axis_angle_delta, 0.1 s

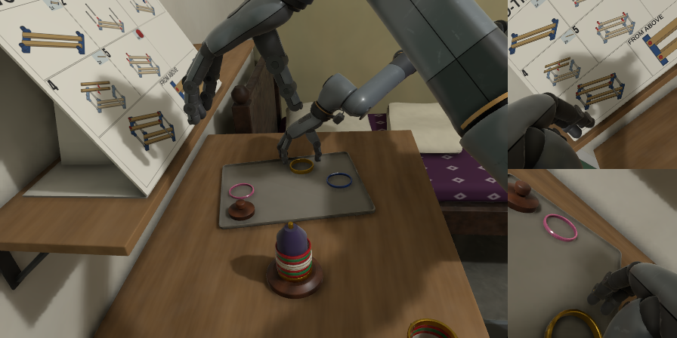R 539 -261 37, 1 1 -100, 100 6 1, 76, tips 17 0 124, 28 93 125, 6 93 125, -17 93 121. L 557 265 432, 0 0 -100, -100 0 0, 96, tips 17 13 122, 29 -106 123, 6 -107 125, -18 -107 121. Camera 452 714 617, 20 -83 -53, -98 -16 -11

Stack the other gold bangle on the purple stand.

right position: 0.0 0.1 -1.3; gripper: 7.7; thumb: 0.0 0.0 0.0; index: 0.0 0.0 0.0; middle: 0.0 0.0 0.0; ring: 0.0 -0.1 0.0
left position: 0.0 0.0 0.0
